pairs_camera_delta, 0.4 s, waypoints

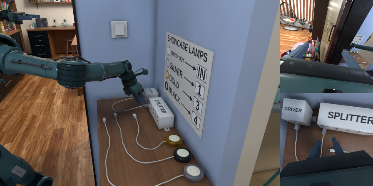R 1 40 1040, 36 73 58, 56 33 -76, 38. L -639 -458 1254, 100 4 7, 5 40 -91, 110. Base. Camera 1400, 0 -91 -42

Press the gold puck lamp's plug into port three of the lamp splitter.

R: position x=-11 y=+12 z=-26 rotation rx=-0.1 ry=-29.5 rz=-12.6 | L: position x=+0 y=+0 z=+0 | base forward=+0 left=+0 turn_left=+0.0
